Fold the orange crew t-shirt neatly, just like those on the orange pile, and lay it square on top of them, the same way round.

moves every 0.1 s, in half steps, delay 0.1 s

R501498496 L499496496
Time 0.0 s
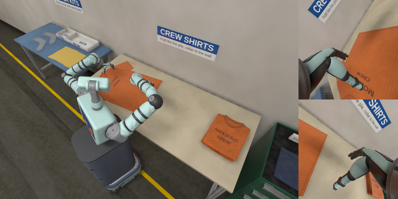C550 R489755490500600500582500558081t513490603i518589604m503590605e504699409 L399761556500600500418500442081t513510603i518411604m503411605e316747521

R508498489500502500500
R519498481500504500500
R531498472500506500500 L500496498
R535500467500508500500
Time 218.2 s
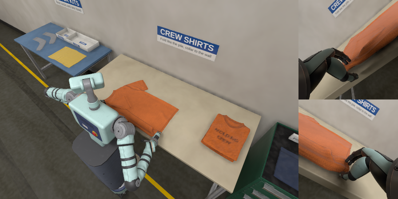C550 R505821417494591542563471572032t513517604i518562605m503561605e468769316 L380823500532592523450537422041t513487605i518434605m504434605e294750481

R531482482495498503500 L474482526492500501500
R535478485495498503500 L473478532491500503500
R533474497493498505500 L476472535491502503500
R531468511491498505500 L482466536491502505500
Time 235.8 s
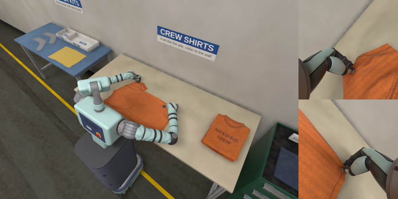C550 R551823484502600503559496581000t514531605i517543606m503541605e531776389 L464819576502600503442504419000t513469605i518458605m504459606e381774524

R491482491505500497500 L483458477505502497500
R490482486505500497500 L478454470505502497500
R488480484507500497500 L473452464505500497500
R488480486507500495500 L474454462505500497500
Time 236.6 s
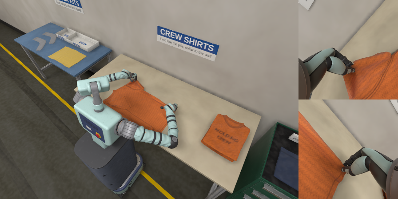C550 R548817480507599510558488580000t514531605i517543606m503541605e531775382 L456804566507599510441512420000t513469605i518458606m504459606e367772526

hold
hold
hold
hold
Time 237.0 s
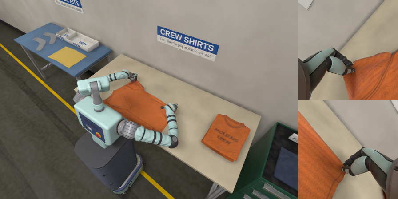C550 R548817480507599510558488580000t514531605i517543606m503541605e531775382 L456804566507599509441512420000t513468605i518458606m504459606e367772527

hold
R493490491502500498500 L481476477503500496500
R487482482507500497500 L465454452507500495500
R480476475507500495500 L456448441507500495500
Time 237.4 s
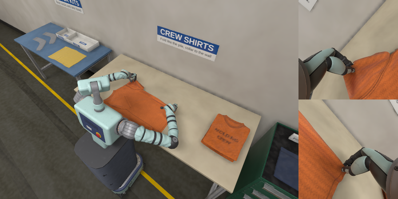C550 R547816479507599511558487580000t514531605i517543606m503541605e531775381 L454801563508599511442514420000t513468605i518458606m504459606e365772526

R480478473507500495500 L453454436507500495500
R482484475507500495500 L451460434507500495500
R482488475507500495500 L452470432505500497500
R480494473507500495500 L452490432505500497500
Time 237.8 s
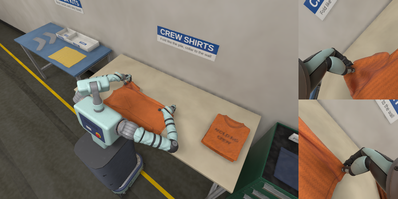C550 R543812473512598516558480579000t514531605i517543606m503541605e530774374 L444791549513598517442521421000t513468605i518458606m504459606e353771526

R480502473507500495500 L450512432507500497500
R480508473507500495500 L450526432507500495500e451516476
R482510475507500495500 L453534436505500495500
R483512477507500495500 L456540441505500497500
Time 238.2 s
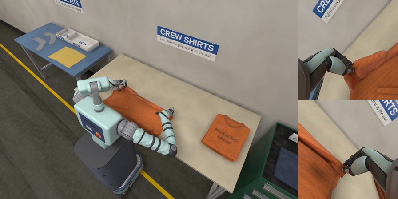C550 R539813468515596522557473578000t514531605i517543606m503541606e528775366 L433795535516596522443527422000t513468605i518458606m504459606e342773522

R485512479505500495500 L460542445507500497500
R487512482505500497500 L467538452507500497500
R488512484505500497500 L478534458505502497500e474574429
R490510486507500497500 L481536463505502497500e487648348
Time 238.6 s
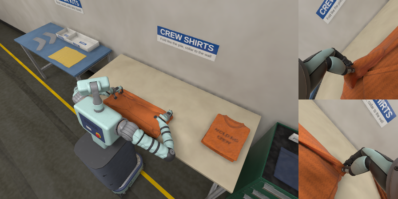C550 R536817464519595526556468577000t514531605i517543606m503541605e524778361 L426804524519595526444533424000t513468605i518458606m504459606e333780514

R490510486507500497500 L474538470505498497500e498652303
R490510486505500497500 L471536475507496497500e491586345
R494510489505500497500 L479534479509498497500e478524418
R495510493505500497500 L486532484507500497500
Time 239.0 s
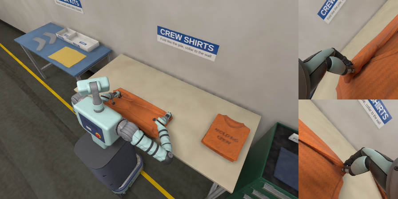C550 R534819461521593530555464575000t514531605i517543606m503541606e521781357 L421812517522593529445537425000t513468605i518458606m504459606e330805480

R494508497505500497500 L490528488505500497500
R496506497503500496500 L491522491503500496500
R497504495503500496500 L495516493503500496500
R497502495 L497514495504500499500
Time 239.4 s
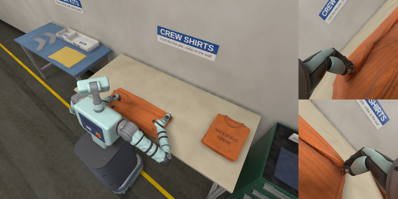C550 R534822461523592532554460574000t514531605i517543606m503541606e518783355 L419818515524592532446540426000t513468605i518458606m504459606e324805474

R498502498504500499500 L497512495502500498500
L498508498
hold
hold
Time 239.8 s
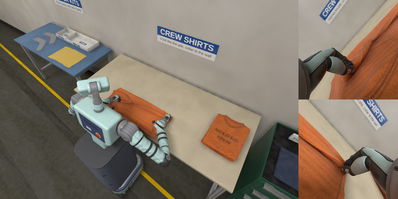C550 R534822460524591534554458573000t514532605i517543606m503541606e517785354 L419821515525591534446542427000t513468605i518458606m504459606e323804472

hold
R497498495 L496496497
R493498493498500500500 L495496493498500500500
R491496491 L493498493
R493496491498500502500 L493498493498500498500
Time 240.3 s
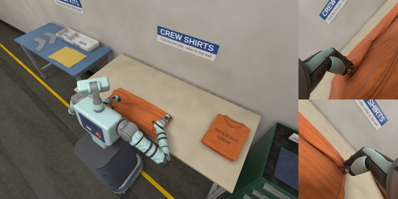C550 R533822459524591534554459574000t514532605i517543606m503541606e517785354 L419821514525591533446541426000t513468605i518458606m504459606e323804471

R497498493
R498498498
hold
hold
R498496498500500502500t503528486i498482491m501492495 L498496498498500502500t503470485i497519490m500509494
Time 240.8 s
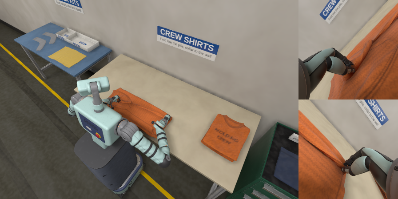C550 R532823458523592533554460574000t514532605i517543606m503541606e517784353 L418821513525591532447541426000t513468605i518458606m504459606e322804471

R497496495t501512494i500496497m500503498 L496496497496500501500t501486494i499505497m499498498
R497496495498500502500t499493499i500512500m500515500 L494496497496502499500t500507499i499488500m500485500
R497496495497500504500t499486500i499517500m500519500 L495496495494504499500t500515500i499483500m500482500
R497496495497500504500t499483501i499517499m501518500e510486502 L495496495494504501500t500517500i499482499m501483500
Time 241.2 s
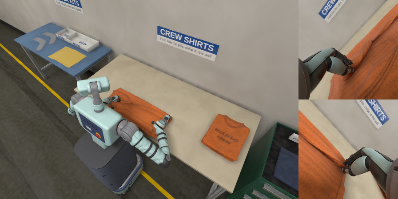C550 R532822458522592532554461574001t514532603i518546605m503545605e517783353 L418821513525592530446539425000t513467604i518455606m503454605e321803471

R495496495497500504500t499489501i500510500m500509500 L495496495494504501500t500511500i500489500m500491500
R495496493497500504500t500496500i500503500m500503500 L495496495494506499500t500504500i500497500m501497500
R495496493497500504500m500499500 L495496493494506499500
R493496493497500504500t500501500 L495496493492506499500
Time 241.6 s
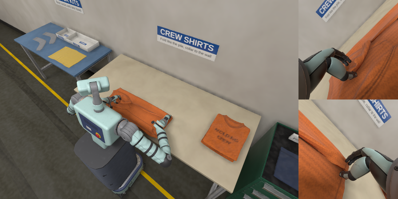C550 R531822457519593530556464575032t513517604i518562605m503562605e519781352 L417821512526593524443535426031t513482604i518438605m503439605e319801473

R493498493497500504500 L495498493492508499500t500499500
R493498491497500504500 L493498493492510499500
R493496491497498504500 L493498491490512498500
R493496491497498506500 L494498489490514498500e479474519
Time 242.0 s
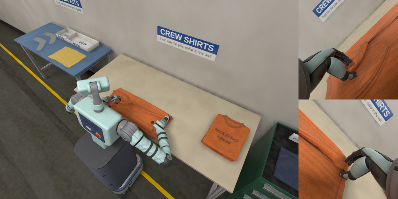C550 R530822455517594528557467576030t513518604i518561605m503561605e519779352 L416820510528595517439531427030t513482605i518439606m504439605e316797476

R491498491495498505500 L494498489490518498500e476466525
R490498488495496505500 L494498489488522496500
R490498488495496503500 L494498487488524496500
R490500488497496504500 L492498487488522498500
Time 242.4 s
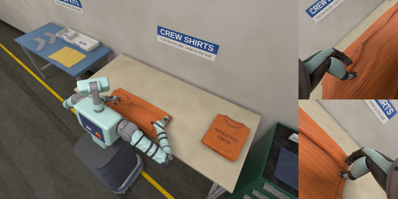C550 R528822453512596526556472578030t513518604i518561605m503560605e520776350 L415821508531595505430526434030t513482605i518439606m504439605e311790482

R490498488497498504500 L492498487488522498500
R490498488497498504500 L492498487490522498500
R488498488500498502500 L492500485490520498500
R488498486 L492500485490520498500
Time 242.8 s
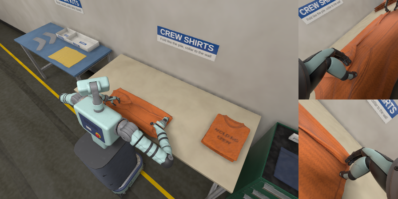C550 R526823451509597524555475580030t513518604i518561605m503560605e521774349 L413821504532594492420522445030t513482605i518439606m504439605e307778490

R490498486500498502500 L494498487492520499500
R492498489 L496498489494516499500
R493496491500498502500 L495496493494514499500
R495490491497498504500 L495488495496512499500
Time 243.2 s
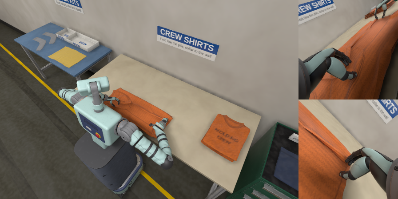C550 R524823448508597524554476580030t513518604i518561605m503560605e520773347 L412821502531594483413520454030t513482605i518439606m504439605e306769496

R495482491495498503500 L494480497500510500500
R497472491495498503500 L496474497500508500500
R499468494495498503500 L498472498500506500500
R500468498493498503500 L500472502500506500500
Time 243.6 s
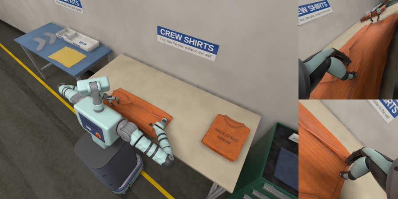C550 R523819447505598521554479582030t513518604i518561605m503560605e522767346 L411818501529593478410519462030t513482605i518439606m504439605e307760501

R502470500493496503500 L501472504502504502500
R504470503494496501500 L507472509503502505500
R504468503494498501500 L512470516503502505500
R505468505494498501500 L515470521503504505500
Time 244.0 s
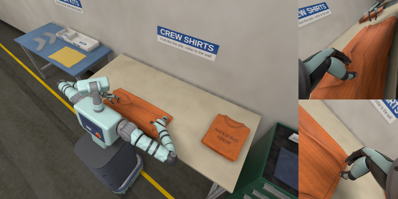C550 R523813447503599517552484584030t513518604i518561605m503560605e526759348 L412812502527594479408518465030t513482605i518439606m504439605e308754505

R507468507494496501500 L518470525505504507500
R509466507492496501500 L524470530507502509500
R511466508492496501500 L527468533507502509500
R513466510492496501500 L529468535507504509500
